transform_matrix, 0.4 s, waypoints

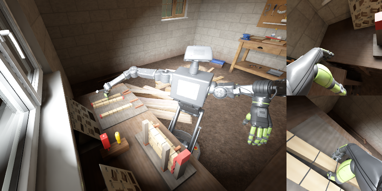R 279 -792 35, 1 1 -100, -43 -90 -2, 31, tips 15 22 124, 24 68 125, 6 69 125, -10 40 64, -21 39 58. L 385 381 362, 0 0 -100, -97 -26 0, 96, tips 15 12 123, 21 -106 124, 4 -106 125, -13 -107 122, -28 -104 102. Base. Camera 996 199 896, -66 -46 -59, -55 83 -3
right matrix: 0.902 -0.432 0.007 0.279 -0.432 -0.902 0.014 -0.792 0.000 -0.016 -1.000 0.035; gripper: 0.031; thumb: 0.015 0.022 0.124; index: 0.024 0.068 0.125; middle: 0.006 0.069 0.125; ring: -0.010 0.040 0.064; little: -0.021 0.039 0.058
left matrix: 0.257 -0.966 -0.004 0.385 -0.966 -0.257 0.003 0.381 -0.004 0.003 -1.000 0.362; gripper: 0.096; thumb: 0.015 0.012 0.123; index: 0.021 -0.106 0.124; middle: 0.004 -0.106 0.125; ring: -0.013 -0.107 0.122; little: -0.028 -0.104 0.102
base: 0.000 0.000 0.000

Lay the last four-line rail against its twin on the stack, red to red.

right matrix: 0.904 -0.428 0.011 0.279 -0.428 -0.904 0.016 -0.792 0.003 -0.019 -1.000 0.059; gripper: 0.016; thumb: 0.020 0.063 0.108; index: 0.021 0.047 0.118; middle: 0.005 0.049 0.116; ring: -0.010 0.040 0.060; little: -0.020 0.040 0.054
left matrix: 0.257 -0.966 -0.005 0.385 -0.966 -0.257 0.001 0.381 -0.002 0.005 -1.000 0.362
base: 0.000 -0.001 0.000
